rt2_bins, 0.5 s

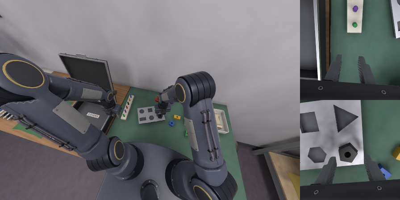R 425 22 861, 0 0 -100, 37 -93 0, 52. L 298 326 947, 0 0 -100, -1 -100 0, 30. Base. Head 14 54. Camera 43 19 1576, 56 14 -81, 24 -97 0

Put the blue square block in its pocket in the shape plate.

0 118 98 131 128 128 70 133 128 128 128 128 128 128 184 128 128 128 128 128
